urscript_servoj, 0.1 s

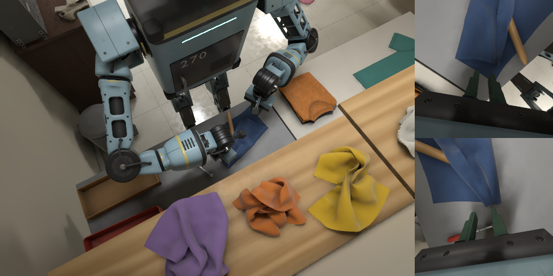R joints 75 29 -95 111 61 -82 -20, 337 -88 71, -2 0 -100, 97 26 -2, 29. L joints 27 35 -55 134 35 -106 7, 232 137 79, 0 -6 -100, -88 -47 3, 20. Torso joints 498. Base. Camera 610 -234 1045, -35 13 -93, 47 88 -6
servoj([1.3006, 0.5060, -1.6607, 1.9403, 1.0703, -1.4357, -0.3466]) # right
rq_move(188) # right
servoj([0.4685, 0.6072, -0.9596, 2.3469, 0.6095, -1.8562, 0.1288]) # left
rq_move(209) # left
set_torso([0.498])
set_base([0.000, 0.000, 0.0000])

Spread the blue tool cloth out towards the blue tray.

servoj([1.3231, 0.4918, -1.7061, 1.9187, 1.0697, -1.3958, -0.4821]) # right
servoj([0.4514, 0.5482, -1.0009, 2.3310, 0.5380, -1.8944, 0.2072]) # left
